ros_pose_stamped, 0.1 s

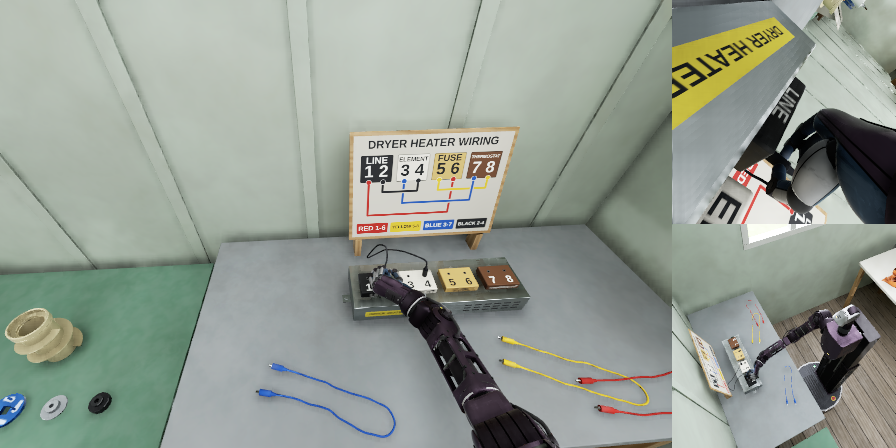R 629 -156 930, 100 -7 -5, 7 100 3, 2, tips 16 28 91, 16 47 92, 5 37 53, -9 36 47, -18 35 43. Base. Head -3 42. Camera 133 -7 1538, 74 -4 -67, -5 -100 0
pose: {position: {x: 0.6288, y: -0.1559, z: 0.9295}, orientation: {x: 0.036, y: 0.723, z: -0.014, w: 0.689}}
gripper: {position: 0.0016}
thumb: {thumb_x: 0.0158, thumb_y: 0.0280, thumb_z: 0.0907}
index: {index_x: 0.0158, index_y: 0.0471, index_z: 0.0921}
middle: {middle_x: 0.0052, middle_y: 0.0374, middle_z: 0.0529}
ring: {ring_x: -0.0088, ring_y: 0.0357, ring_z: 0.0470}
little: {little_x: -0.0182, little_y: 0.0352, little_z: 0.0429}
base: {forward: 0.0000, left: 0.0000, turn_left: 0.000}
head: {pan: -0.055, tilt: 0.735}

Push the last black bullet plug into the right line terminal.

pose: {position: {x: 0.6285, y: -0.1561, z: 0.9282}, orientation: {x: 0.036, y: 0.724, z: -0.014, w: 0.689}}
gripper: {position: 0.0000}
thumb: {thumb_x: 0.0190, thumb_y: 0.0436, thumb_z: 0.0824}
index: {index_x: 0.0185, index_y: 0.0326, index_z: 0.0821}
middle: {middle_x: 0.0052, middle_y: 0.0370, middle_z: 0.0532}
ring: {ring_x: -0.0089, ring_y: 0.0358, ring_z: 0.0467}
little: {little_x: -0.0178, little_y: 0.0348, little_z: 0.0429}
